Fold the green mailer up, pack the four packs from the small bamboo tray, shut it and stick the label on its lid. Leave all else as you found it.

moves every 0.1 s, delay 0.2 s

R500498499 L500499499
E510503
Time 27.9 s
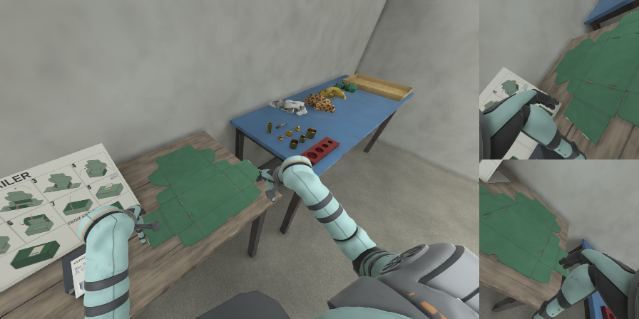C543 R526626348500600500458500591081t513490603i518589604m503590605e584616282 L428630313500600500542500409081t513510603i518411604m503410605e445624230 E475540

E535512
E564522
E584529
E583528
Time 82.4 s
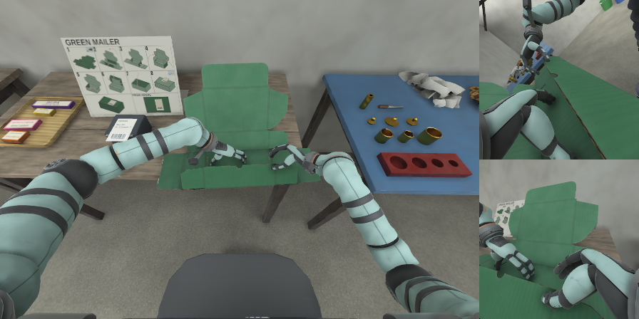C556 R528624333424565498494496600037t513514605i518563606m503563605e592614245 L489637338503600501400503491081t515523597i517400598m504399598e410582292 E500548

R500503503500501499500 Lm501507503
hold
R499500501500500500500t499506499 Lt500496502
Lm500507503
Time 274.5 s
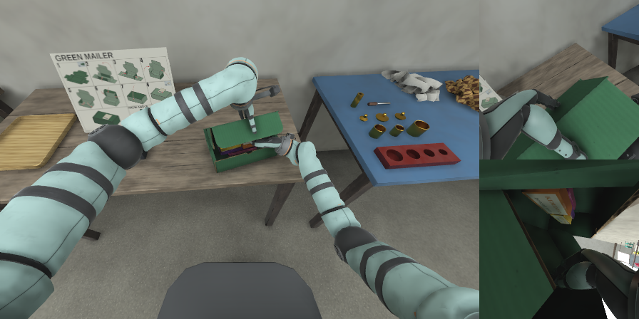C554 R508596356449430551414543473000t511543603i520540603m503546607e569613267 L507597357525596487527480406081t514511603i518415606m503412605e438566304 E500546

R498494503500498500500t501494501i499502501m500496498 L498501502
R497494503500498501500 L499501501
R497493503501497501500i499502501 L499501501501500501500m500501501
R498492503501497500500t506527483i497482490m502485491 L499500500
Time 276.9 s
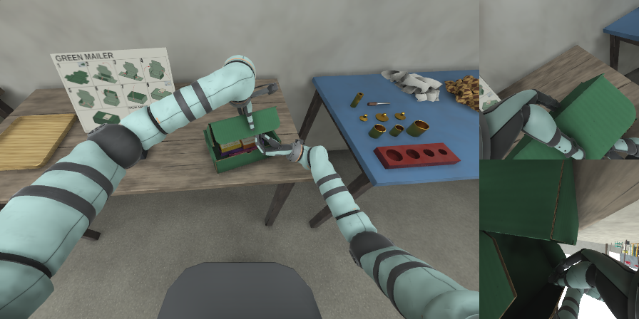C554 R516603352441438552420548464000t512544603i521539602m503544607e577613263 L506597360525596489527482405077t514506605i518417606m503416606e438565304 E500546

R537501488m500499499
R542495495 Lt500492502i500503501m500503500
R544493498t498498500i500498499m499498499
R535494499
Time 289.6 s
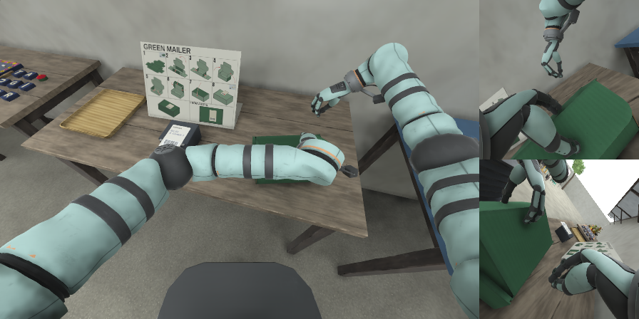C554 R567598369493599509400493502000t510539603i520540602m502543606e593563296 L549603329519596522492523403059t513497605i517424606m504425605e464573298 E500546

hold
hold
L499498499
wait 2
L499499499
hold
R497499498t500498500i500498499
R482508500t499490503i501506502m500507502
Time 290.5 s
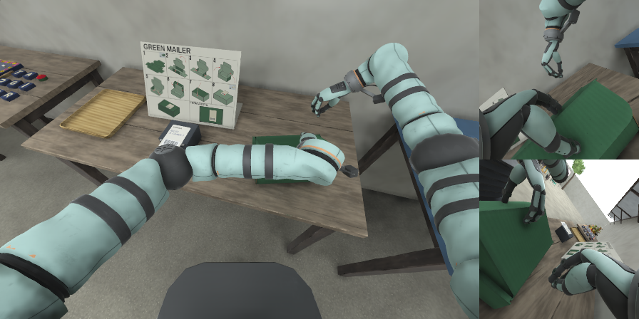C554 R567598369493599509400493502000t510539603i520540602m502543606e593563296 L549602329519596522492523403060t513497604i517424606m504425605e464573298 E500546

R465519501t499471504i502522504m498523503
R458524502500499500500t499459502i501537502m500538501
R459525501t501465499i500533500m500532498
R470526500i499522498m502519497
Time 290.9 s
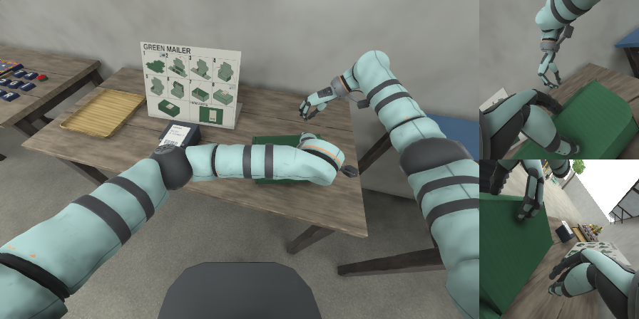C554 R557604370493599509400493502017t509524607i522551605m501556609e590566297 L549602329519596522492523403060t513497604i517424606m504425605e464573298 E500546

R484527498501500500500t502492498i497510498
R493525497i497504500m501502499 Lt499498500
R498521496m501500499
R499514492t501500500
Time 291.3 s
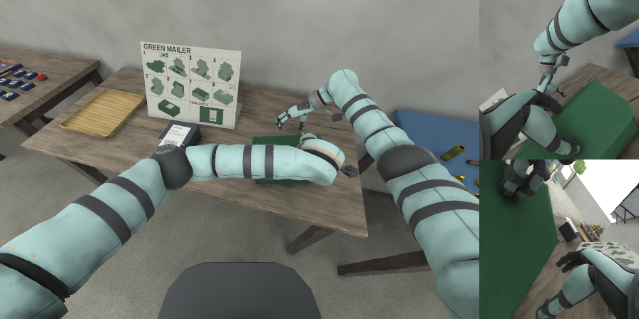C554 R547615371493599509400493501070t510497605i521579604m502581607e583573297 L549602329519596522492523403060t513497604i517424606m504425605e464573297 E500546

R500507489
R500502492
Rt501501500i499500501
R499498498
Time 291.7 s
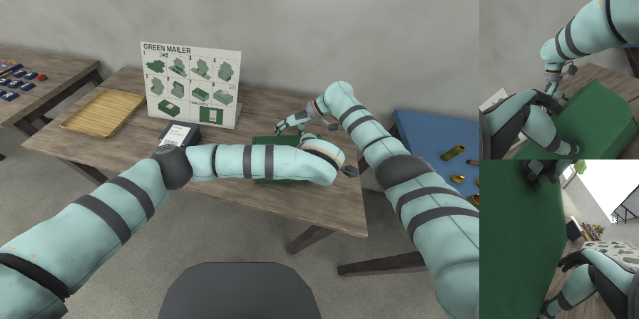C554 R546623368493599509400493501071t512497605i519580605m503581606e584577295 L549602329519596522492523403060t512497604i517424606m504425605e464573298 E500546

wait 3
R499498499
L498499500501499499500
L497498501504496498500
L496498502507493498500
L496498502507492498500
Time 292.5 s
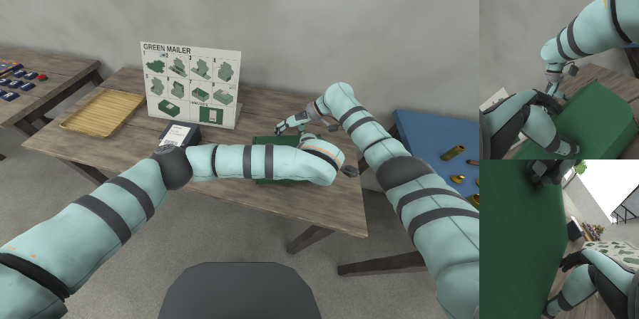C554 R546623367493599509400493501070t512498605i518581606m503581606e585578294 L549602329519596522493524403060t513497604i517424606m504425605e464574298 E500546

Rt501504500i500498500m501499499 L497497504506494498500
Rt501511501i500494501m501496500 L498497508505497499500
Rt501519501i500489501m500494500 L498499510
Rt501512500i500492500m500496500 L498503511500500500500t500494501
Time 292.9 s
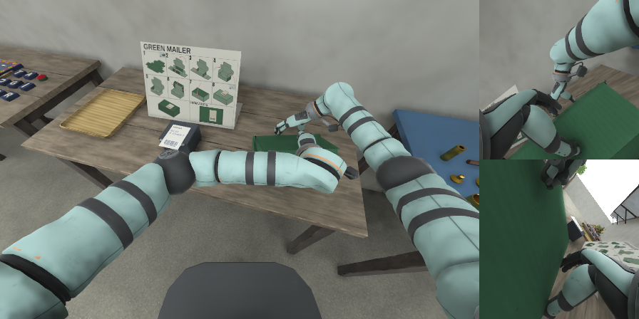C554 R546623367493599509400493501069t512499605i518580606m503581605e585578295 L548602331519593532504532405062t512499604i517424606m504425605e465576296 E500546

Rt501503500i500497500m500499500 L498505512497500500500
Rt501495500i500503500m500502500 L498506514493500499500t500492501
Rt501492500i501505500m500503500 L498505512492500499500t500491501e499492504
Rt501492500 L498502507t500490501
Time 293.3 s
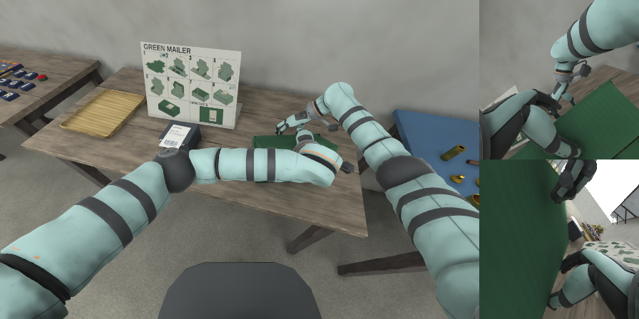C554 R546623367493599509400493501049t512512605i517572606m504576605e585578295 L548603335519593532505532405064t513501604i517424606m504425605e465575297 E500546

Rt501493499i501504499m500502500 Lt500489501
Rt501494499 Lt500489501
Lt500489501
Ri501503500m500501500 Lt500489500
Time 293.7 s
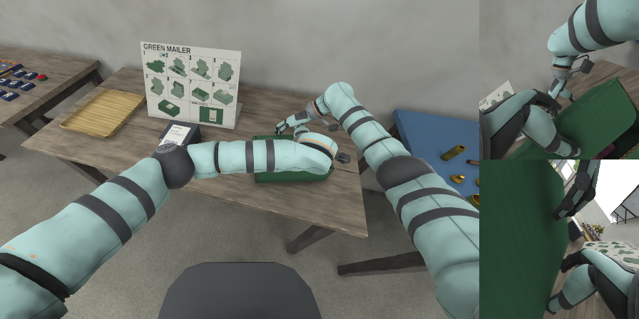C554 R546623367493599509400493501060t511505605i517576606m504579605e585578295 L547605338520595525505525403062t513500605i517424606m504425605e465573298 E500546

Rt502497500
hold
L499500499502500500500
L499503498504500500500
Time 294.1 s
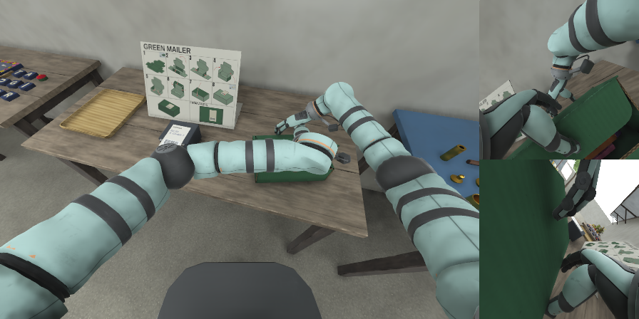C554 R546623367493599509400493501064t511502605i517578606m504580605e585578295 L547605338520595525505525403058t513496605i517424606m504425605e465573298 E500546

L499506497506500501500t499494500
L499507496508500501500t499495500
L499509496507500500500t499496500
L500513497t499497500m499500500
